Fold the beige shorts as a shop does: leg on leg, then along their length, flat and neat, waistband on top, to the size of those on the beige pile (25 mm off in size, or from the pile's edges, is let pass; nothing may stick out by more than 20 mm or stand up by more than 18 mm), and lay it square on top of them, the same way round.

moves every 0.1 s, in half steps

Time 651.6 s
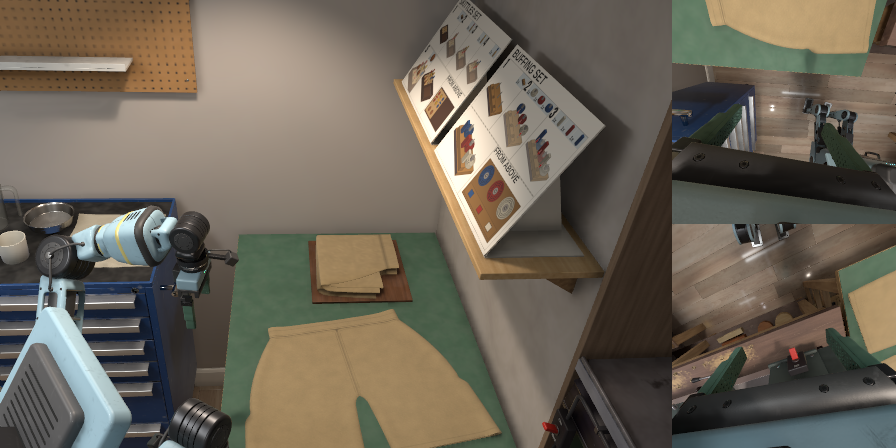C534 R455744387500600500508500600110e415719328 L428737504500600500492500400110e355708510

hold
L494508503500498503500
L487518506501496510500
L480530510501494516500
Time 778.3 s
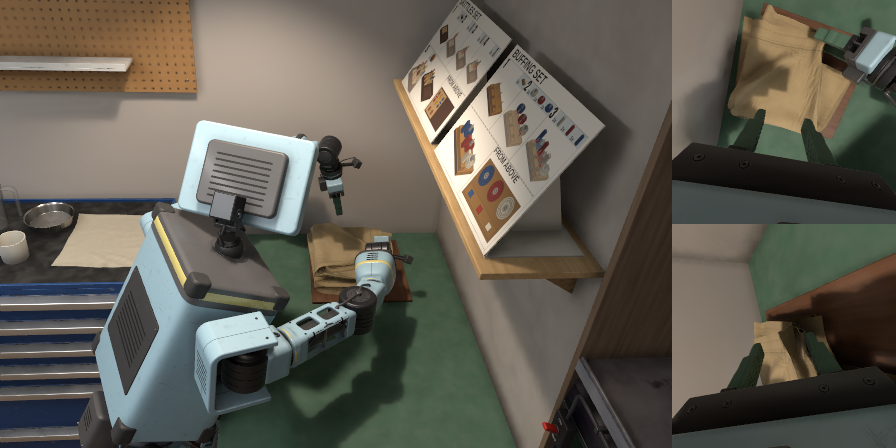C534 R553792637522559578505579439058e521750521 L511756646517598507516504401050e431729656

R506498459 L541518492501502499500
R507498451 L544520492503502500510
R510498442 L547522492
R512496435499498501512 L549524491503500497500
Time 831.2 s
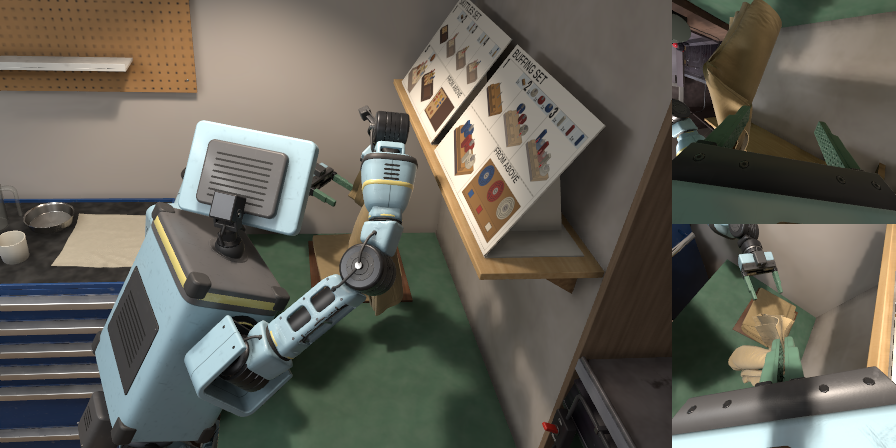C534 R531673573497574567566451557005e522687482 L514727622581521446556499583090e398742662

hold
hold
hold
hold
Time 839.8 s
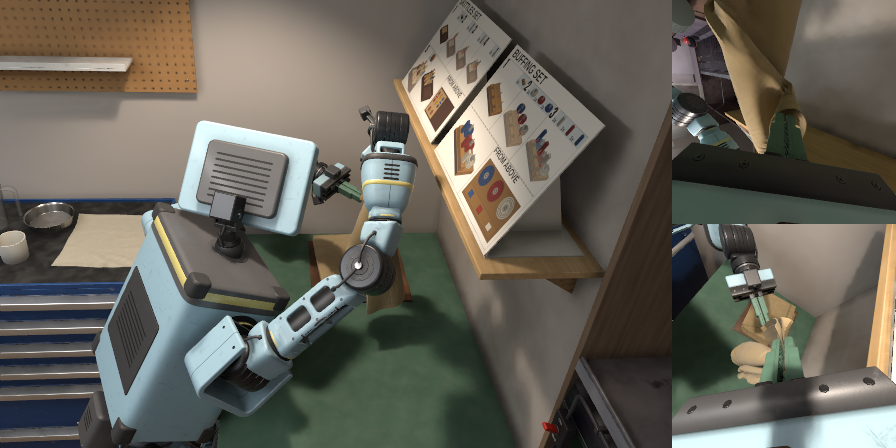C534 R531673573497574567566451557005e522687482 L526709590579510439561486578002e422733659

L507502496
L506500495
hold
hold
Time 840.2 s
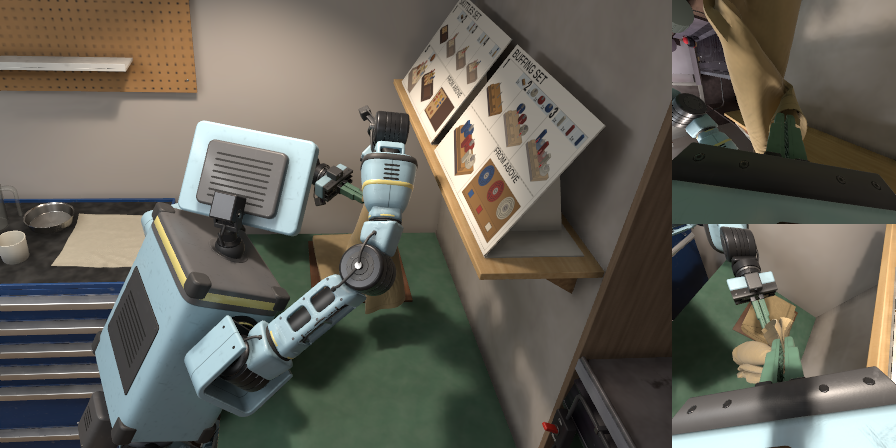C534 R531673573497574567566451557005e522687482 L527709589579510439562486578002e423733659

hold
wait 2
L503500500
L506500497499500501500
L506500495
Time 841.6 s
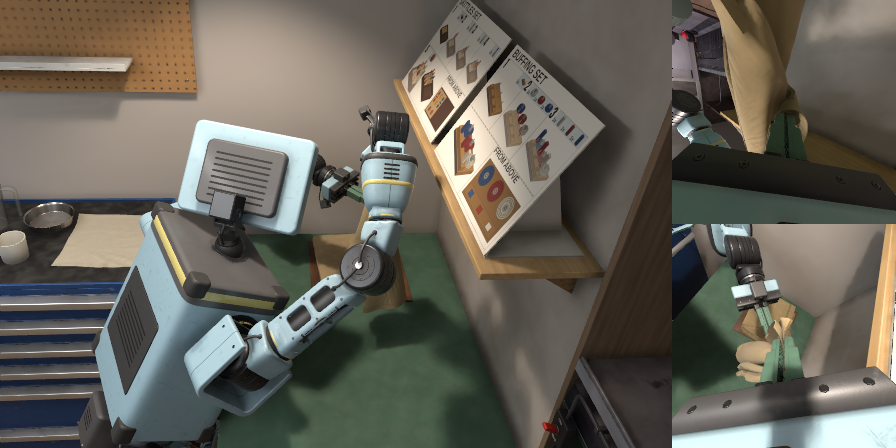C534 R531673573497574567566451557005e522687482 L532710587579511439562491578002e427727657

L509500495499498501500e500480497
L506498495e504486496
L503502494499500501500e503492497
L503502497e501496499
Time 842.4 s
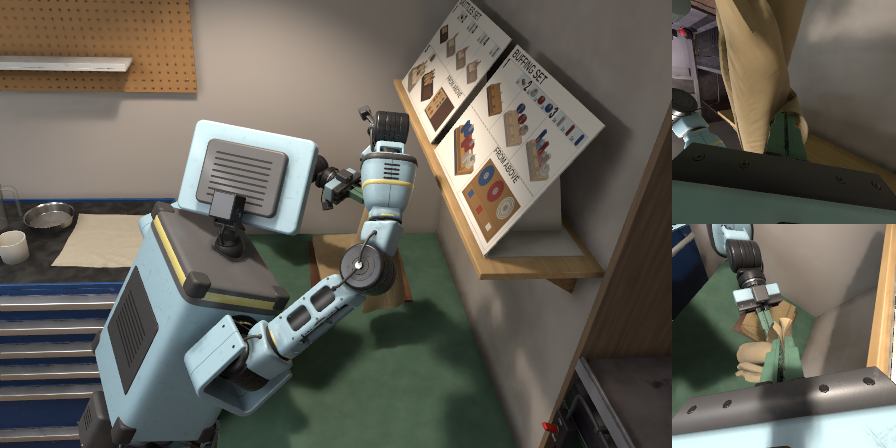C534 R531673573497574567566451557005e522686482 L534710585579510439561493579002e427724657

hold
hold
hold
hold
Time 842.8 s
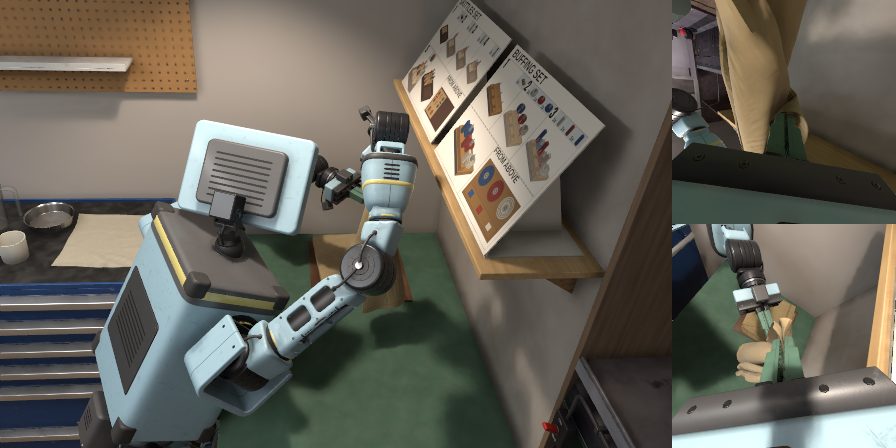C534 R531673573497574567566451557005e522686482 L534710585579510439561493579002e427724657

hold
hold
hold
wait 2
L494498503
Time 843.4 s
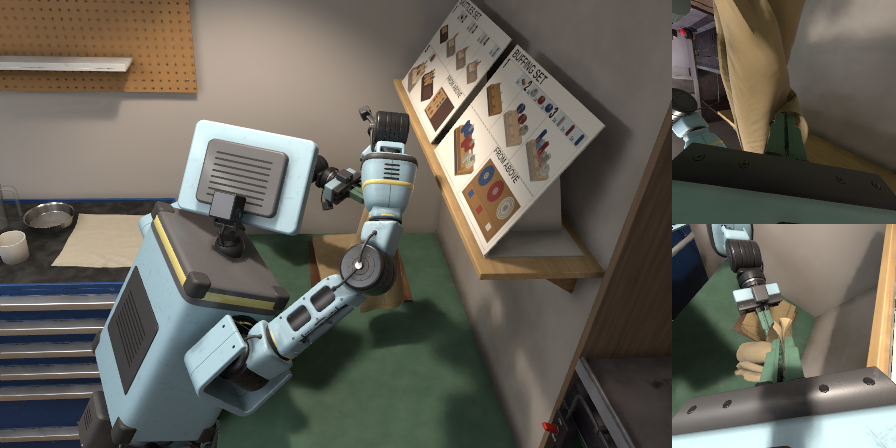C534 R531673573497574567566451557005e522686482 L534710585579510439561493579002e427724657

L487498506
L481498509
L478498512
L478498515
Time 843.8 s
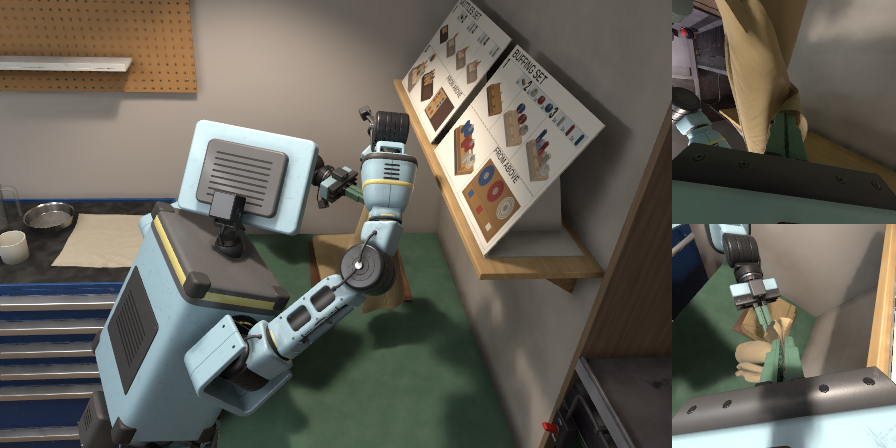C534 R531673573497574567566451557005e522686482 L530709587579510439561493579002e423725658

L475498514
L474498516499502499500
L474498516500502497500
L474498516
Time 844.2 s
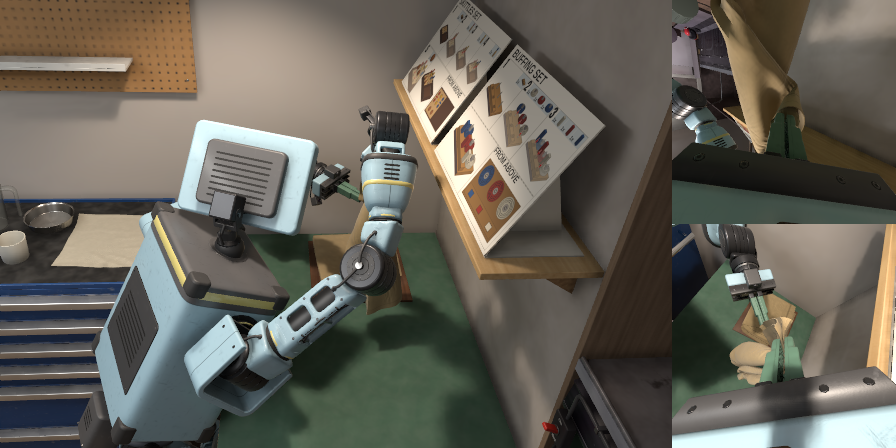C534 R531673573497574567566451557005e522687482 L525709590579510439562493578002e418728659

L474496516
L474496516
L475496514499502499500
L478494515
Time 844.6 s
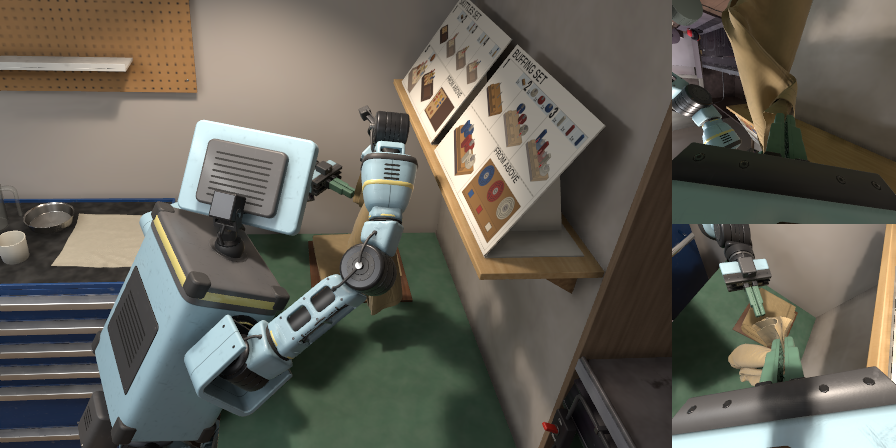C534 R531673573497574567566451557005e522687482 L519708594578509438562492578002e412730661

L480494513501502499500
L483494510
L484494509
L485494508
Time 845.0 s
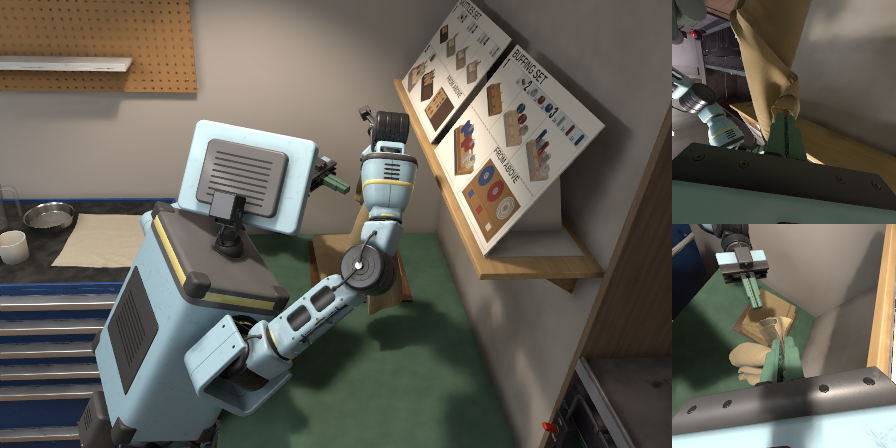C534 R531673573497574567566451557005e522687482 L515707597578509438563491577002e408731661

L488494508499502499500
L491494505
L493494504500500497528
L494492503
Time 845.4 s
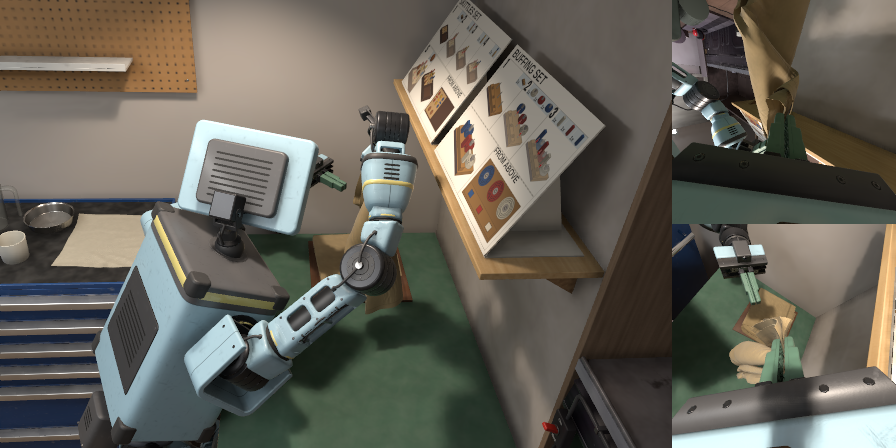C534 R531673573497574567566451557005e522687482 L513705598577507437563490577009e406732661

L496492504500502500540
L497494503500502500527
L499496501501500499532
L499494501
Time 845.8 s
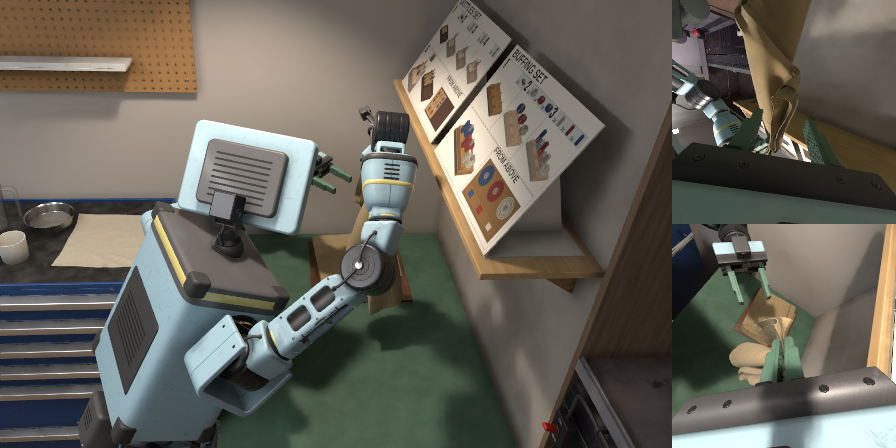C534 R531673573497574567566451557005e522687482 L512704599577507437564489576064e406732661

L497494500500500500521
L499496499
L500498500
L500498500
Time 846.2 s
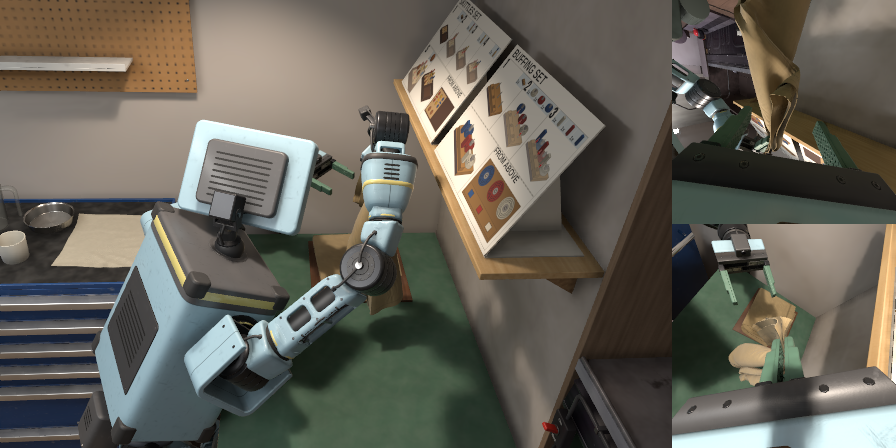C534 R531673573497574567566451557005e522686482 L512703599577507437564489576085e406732661

hold
hold
L500500500
hold
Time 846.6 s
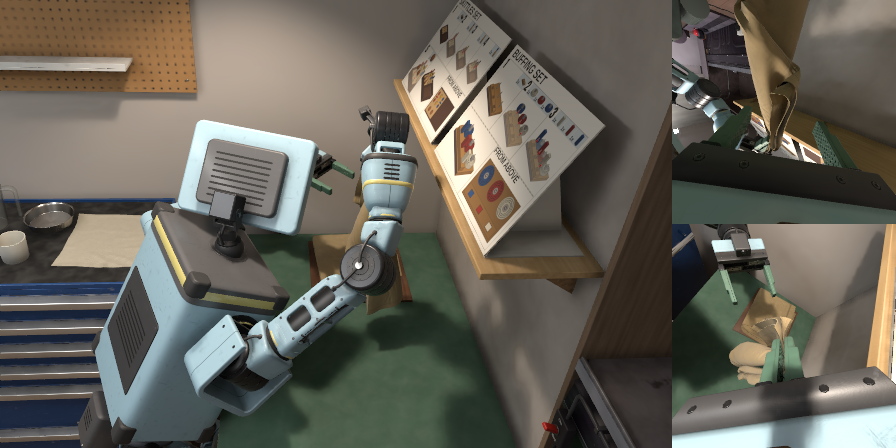C534 R531673573497574567566451557005e522687482 L512703599577507437564489576085e406732661

hold
hold
hold
hold
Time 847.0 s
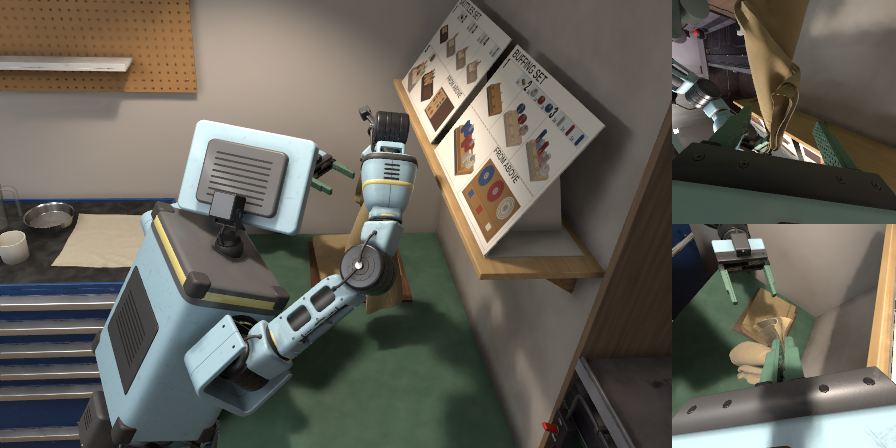C534 R531673573497574567566451557005e522687482 L512703599577507437564489576085e406732661

hold
hold
hold
hold
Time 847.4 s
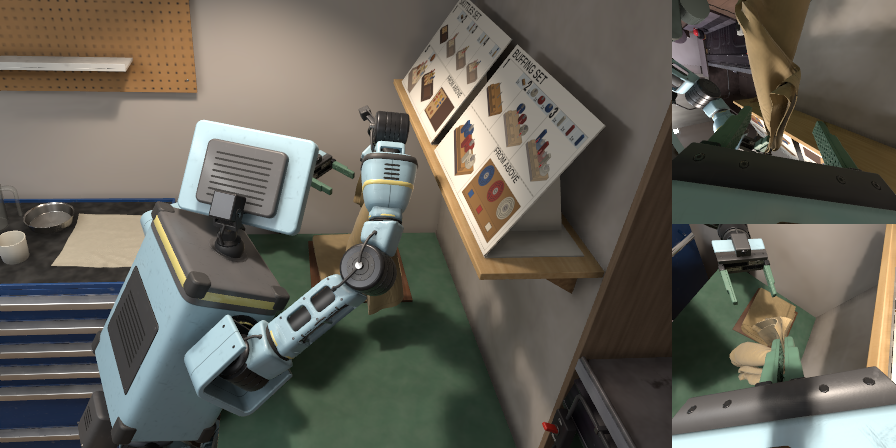C534 R531673573497574567566451557005e522687482 L512703599577507437564489576085e406732661

hold
hold
hold
hold
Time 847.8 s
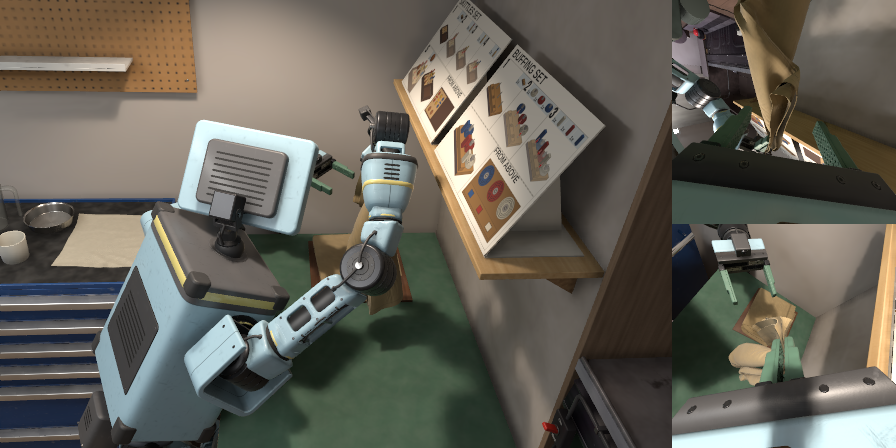C534 R531673573497574567566451557005e522687482 L512703599577507437564489576085e406732661

hold
hold
L503500497500500500481
L504502496
L507504493501498499500
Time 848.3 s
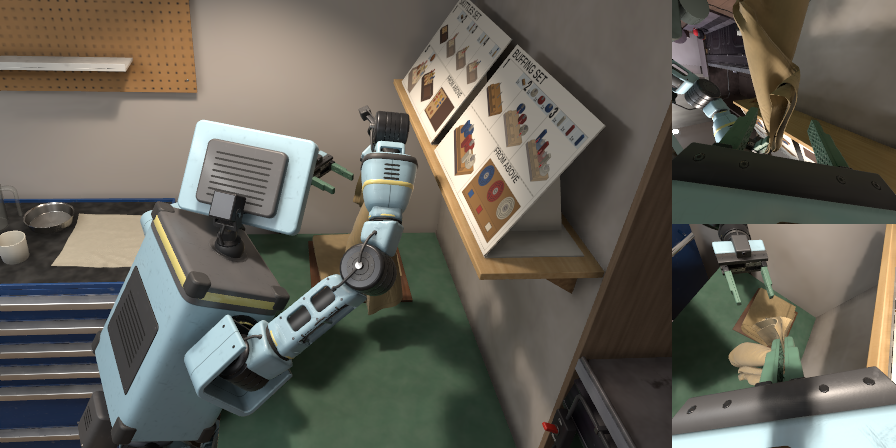C534 R531673573497574567566451557005e522686482 L512703598577507437564489576070e407732661

L508504490
L509504489503498500500
L512504489
L513506488501496501500
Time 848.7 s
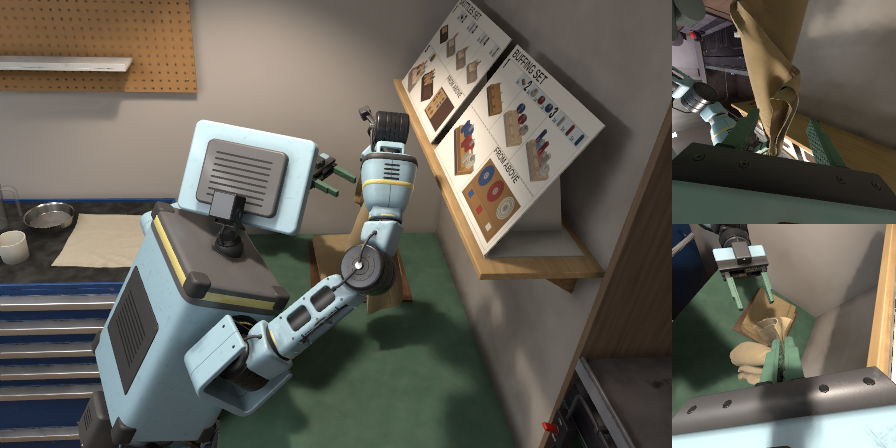C534 R531673573497574567566451557005e522686482 L515704596578508438562488577066e409731661

L515506487503496500500
L515506484503496500500
L516506485503496500500e510480496
L518506484503496500500e510478496
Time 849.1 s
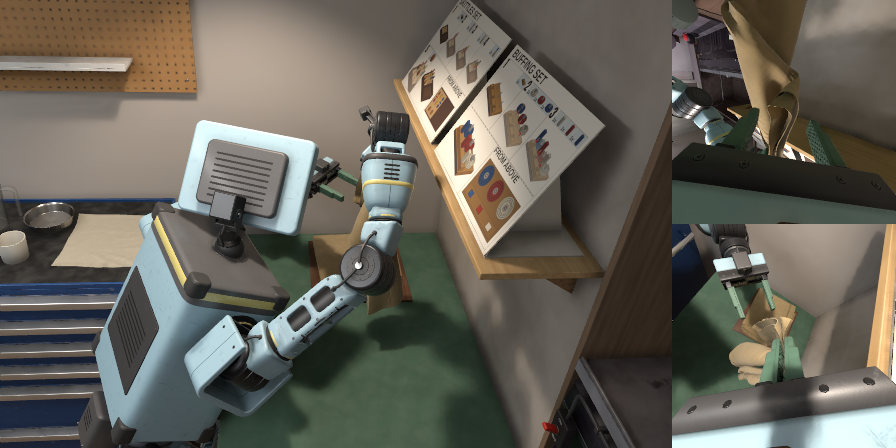C534 R531673573497574567566451557005e522687482 L518706593580510441560487579066e412727660

L518504484e514480495
L519504483e515470492
L519506483e510462491
L519506483e511458488
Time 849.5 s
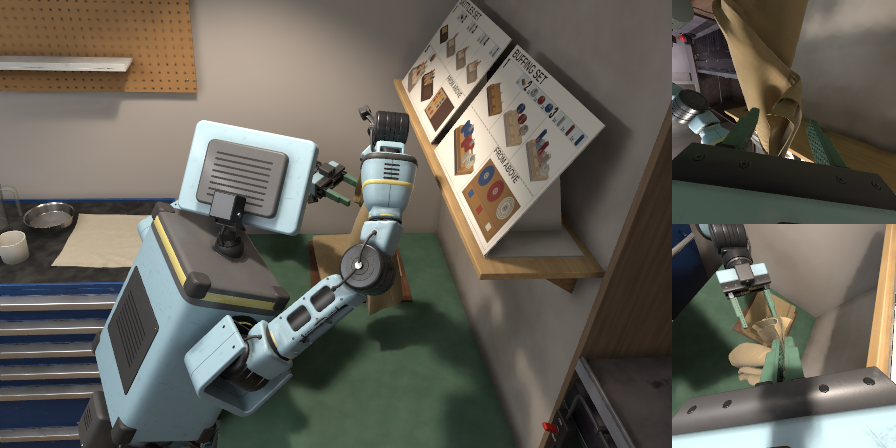C534 R531673573497574567566451557005e522687482 L522706589580510441559486579066e414721659

L519506485e511462488
L519504485e512468489
L518504487501498501500e512470489
L516504488e512472489
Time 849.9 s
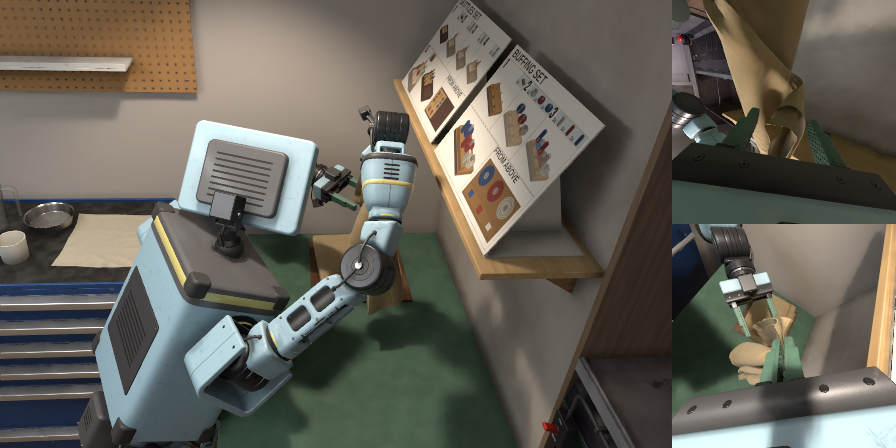C534 R531673573497574567566451557005e522687482 L527708586581511442559486580066e417714656

L515502489e512476489
L513502491e510482491
L512502492e513486491
L510502493e510488493
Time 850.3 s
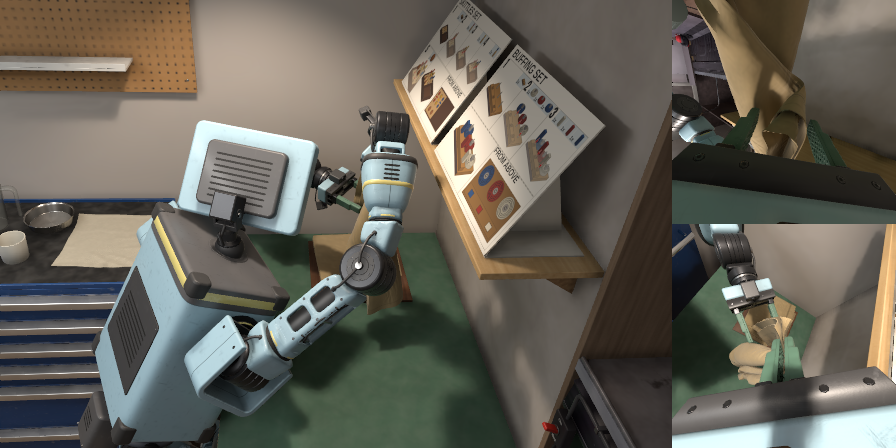C534 R531673573497574567566451557005e522687482 L530708583581511442559486580066e420710654

L509500495e504490496
L504500496e504494496
Le501498499
hold
hold
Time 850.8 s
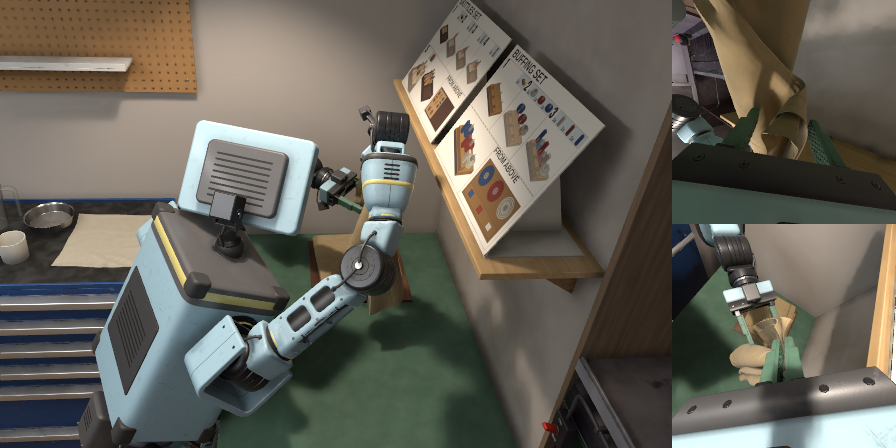C534 R531673573497574567566451557005e522687482 L531708583581511442559486580066e421708653

hold
hold
hold
hold
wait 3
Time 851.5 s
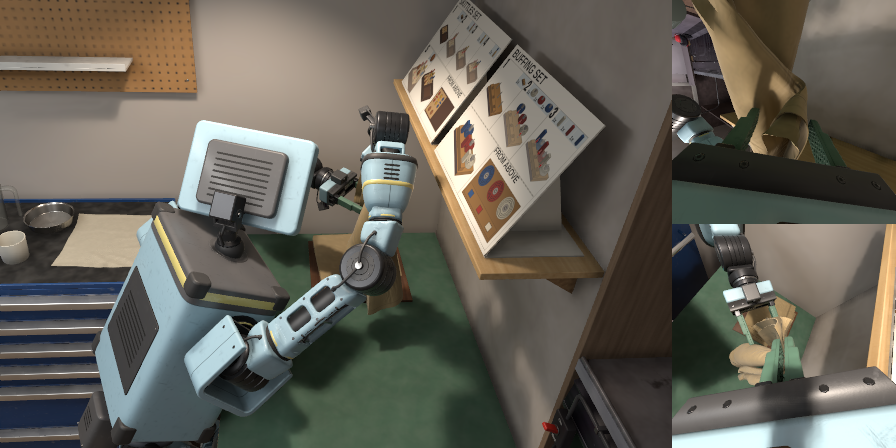C534 R531673573497574567566451557005e522687482 L531708583581511442559486580066e421708653

L500500500500500500490
L501502499500500500480
Le499490496
L503502497500500500490
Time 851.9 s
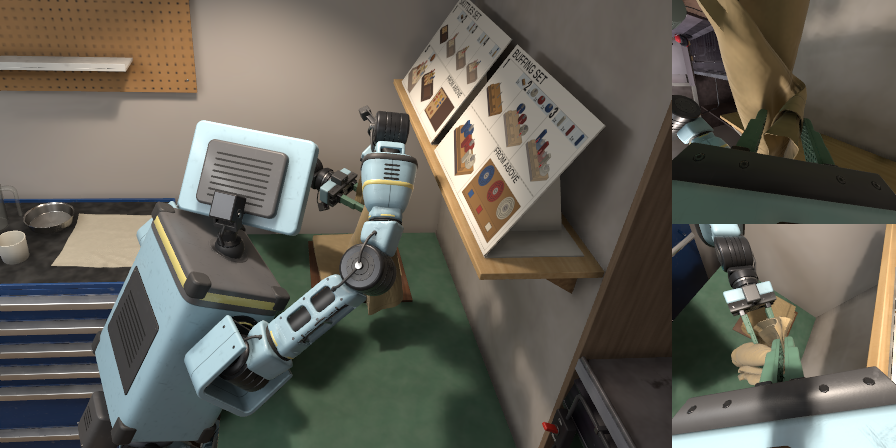C534 R531673573497574567566451557005e522687482 L531709583581511442559486580040e421707653

L502500496500500500490
L501502499500500500490
L501502499e500492497
L501502499500500500491e499490496
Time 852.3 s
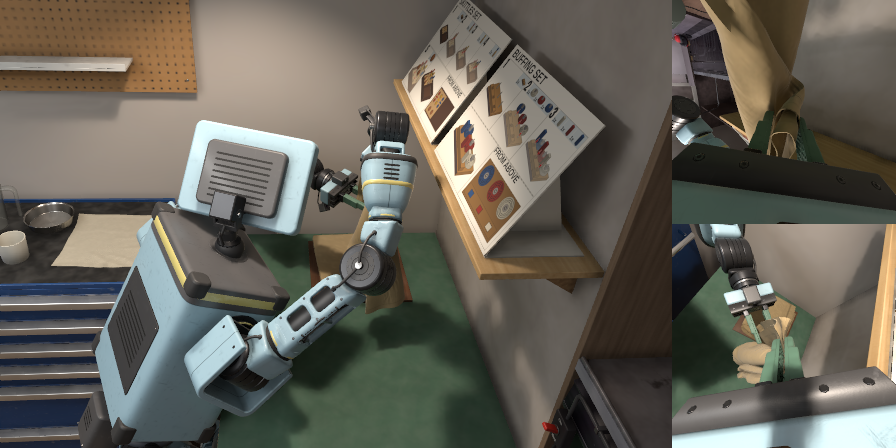C534 R531673573497574567566451557005e522687482 L532709582581510442559486580023e421706652

Le500494497
L501502499
L503500497
hold
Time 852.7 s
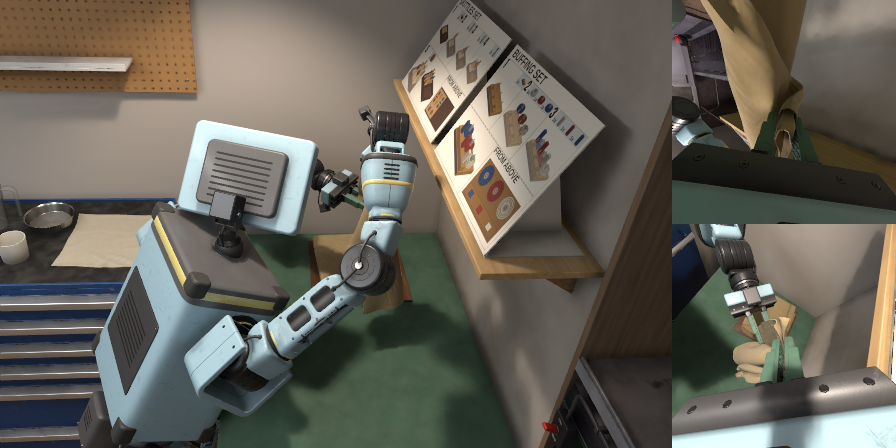C534 R531673573497574567566451557005e522687482 L532709582581511442559486580020e421705652

hold
hold
hold
hold
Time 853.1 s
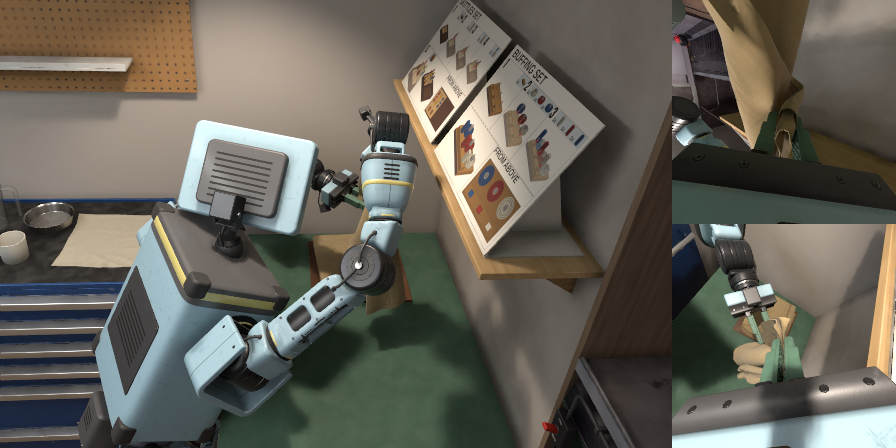C534 R531673573497574567566451557005e522687482 L532709582581511442559486580020e421705652

hold
hold
R500500500501502501500 L498500504503502500500e499502501
R500500500504504504500 L498500507506502503500e498508504
R500502500507504505500 L498498510507502505500e500514506
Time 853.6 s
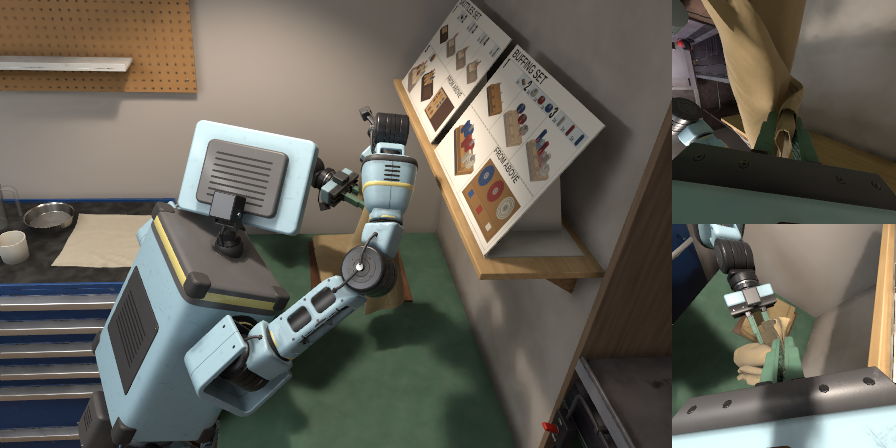C534 R531673573497573569568451555005e523687481 L532709583580513442560485579020e421706652

R500502500507506505500 L498498513507502505500
R501500501505506506500 L496498514510504505500
R500500503507506507500 L495498515510504505500
R500502503510508508500 L496498517511504506500
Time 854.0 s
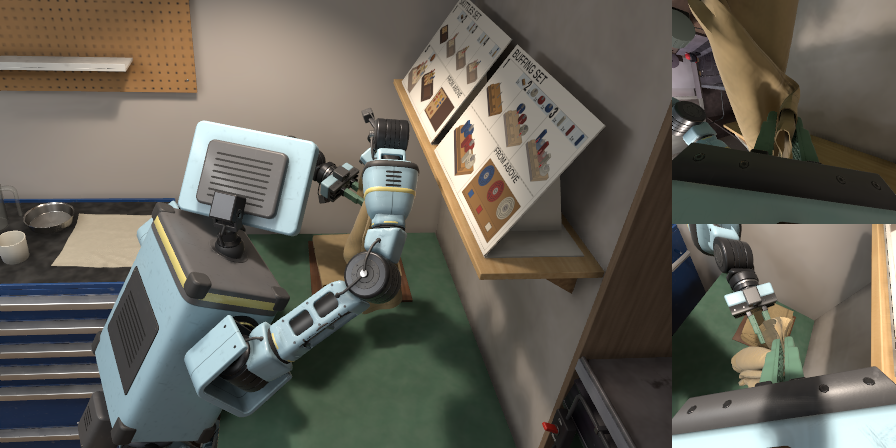C534 R531674573497569572573452548005e525689479 L531709586578520440563482576020e421709654

R501502499510508508500 L498496515511504506500
R501502499510508508500 L498494515511504506500
R501502501509510510500 L495496518512504508500
R498502504509510510500 L495494518512504508500
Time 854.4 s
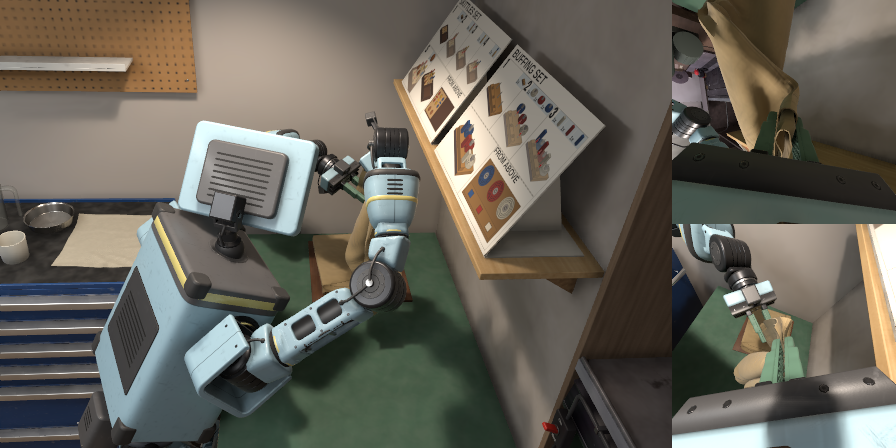C534 R532674574498563577579454540005e527692475 L530708590574530440566479572020e421710654

R499502501511510509500 L495494518512504508500
R500502500511510509500 L495492518515504508500
R501502501511512509500 L495492518515506508500
R501502501511512509500 L495492518514506509500
